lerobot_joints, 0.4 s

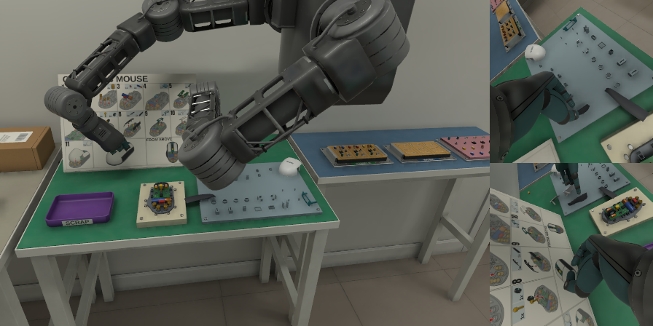R joints 84 11 -122 57 103 -95 -84, 527 -220 98, 5 -80 -60, -74 37 -56, 5, tips 17 33 106, 18 62 108, 6 43 74, -10 40 66. L joints 49 0 -93 97 63 -92 -85, 245 -113 44, 40 0 -92, 92 -6 40, 3, tips 16 -34 124, 16 -60 126, 6 -44 74, -10 -40 66. Torso joints 422. Base. Camera 355 782 587, -20 -84 -50, -98 20 5
{"right_j1.pos": 84.4, "right_j2.pos": 11.0, "right_j3.pos": -122.2, "right_j4.pos": 56.6, "right_j5.pos": 103.4, "right_j6.pos": -94.7, "right_j7.pos": -83.7, "right_grip.pos": 5, "right_thumb_x.pos": 17.4, "right_thumb_y.pos": 33.0, "right_thumb_z.pos": 106.4, "right_index_x.pos": 18.3, "right_index_y.pos": 62.0, "right_index_z.pos": 107.9, "right_middle_x.pos": 6.0, "right_middle_y.pos": 43.4, "right_middle_z.pos": 74.2, "right_ring_x.pos": -9.6, "right_ring_y.pos": 40.4, "right_ring_z.pos": 65.6, "left_j1.pos": 49.3, "left_j2.pos": 0.2, "left_j3.pos": -93.5, "left_j4.pos": 97.1, "left_j5.pos": 62.8, "left_j6.pos": -92.1, "left_j7.pos": -84.9, "left_grip.pos": 3, "left_thumb_x.pos": 15.6, "left_thumb_y.pos": -34.2, "left_thumb_z.pos": 124.2, "left_index_x.pos": 15.7, "left_index_y.pos": -59.9, "left_index_z.pos": 125.7, "left_middle_x.pos": 6.2, "left_middle_y.pos": -43.9, "left_middle_z.pos": 74.2, "left_ring_x.pos": -9.8, "left_ring_y.pos": -40.4, "left_ring_z.pos": 65.9, "t1.pos": 422.1, "forward.pos": 0.0, "left.pos": 0.0, "turn_left.pos": 0.0}

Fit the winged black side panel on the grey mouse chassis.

{"right_j1.pos": 84.4, "right_j2.pos": 11.0, "right_j3.pos": -122.2, "right_j4.pos": 56.6, "right_j5.pos": 103.4, "right_j6.pos": -94.7, "right_j7.pos": -83.7, "right_grip.pos": 5, "right_thumb_x.pos": 17.4, "right_thumb_y.pos": 32.5, "right_thumb_z.pos": 106.3, "right_index_x.pos": 18.3, "right_index_y.pos": 61.9, "right_index_z.pos": 107.8, "right_middle_x.pos": 5.8, "right_middle_y.pos": 43.5, "right_middle_z.pos": 73.8, "right_ring_x.pos": -9.6, "right_ring_y.pos": 40.4, "right_ring_z.pos": 64.8, "left_j1.pos": 48.9, "left_j2.pos": 0.7, "left_j3.pos": -95.6, "left_j4.pos": 96.0, "left_j5.pos": 59.6, "left_j6.pos": -89.7, "left_j7.pos": -85.7, "left_grip.pos": 3, "left_thumb_x.pos": 15.5, "left_thumb_y.pos": -34.3, "left_thumb_z.pos": 124.3, "left_index_x.pos": 15.6, "left_index_y.pos": -60.2, "left_index_z.pos": 125.8, "left_middle_x.pos": 6.2, "left_middle_y.pos": -43.9, "left_middle_z.pos": 74.2, "left_ring_x.pos": -9.8, "left_ring_y.pos": -40.2, "left_ring_z.pos": 65.5, "t1.pos": 422.1, "forward.pos": 0.0, "left.pos": 0.0, "turn_left.pos": 0.0}
